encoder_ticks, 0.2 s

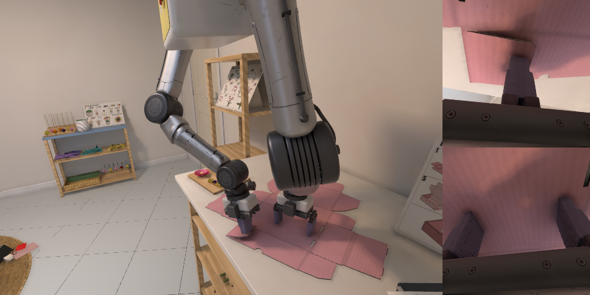R joints 4 19 -64 80 12 -66 24, 226 -87 815, 0 0 -100, 58 -82 0, 94. L joints -28 -3 -44 79 -23 -49 86, 73 -69 831, 14 -19 -97, 56 -79 24, 0. Torso joints 654. Base. Camera -136 -646 1293, 23 92 -31, 96 -27 -7
2089,2260,1320,2964,2189,1302,2325,94,1731,2009,1543,2951,1781,1487,3031,0,654,0,0,2048

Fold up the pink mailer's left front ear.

2089,2253,1319,2940,2188,1319,2323,94,1724,2015,1535,2987,1784,1451,3026,0,653,0,0,2048
